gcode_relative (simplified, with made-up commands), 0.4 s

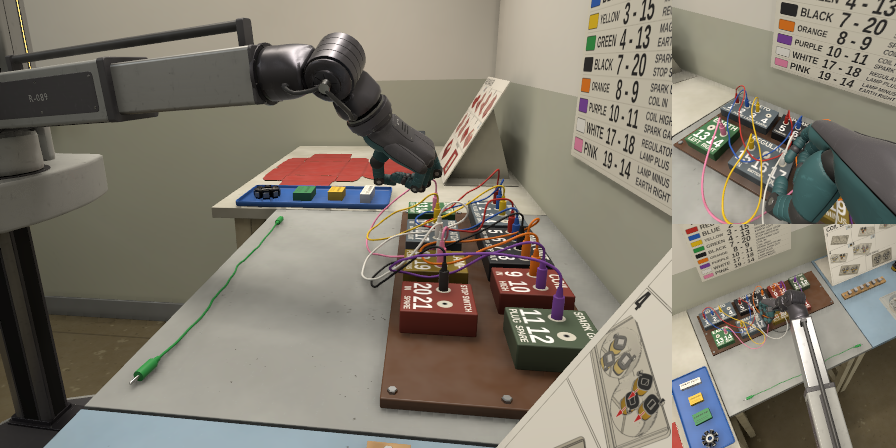R 824 -35 125, -13 42 -90, 99 10 -10, 6, tips 18 30 104, 18 65 105, 6 36 87, -8 31 78, -18 32 70. Base. Camera 880 -816 314, -20 93 -30, 98 20 -2

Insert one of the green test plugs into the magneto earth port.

G91 G1 X-46.6 Y-71.6 Z-14.7 A-15.8 B-1.8 C-0.4 S5.6
M100 (base) 0.1 -0.3 0.0
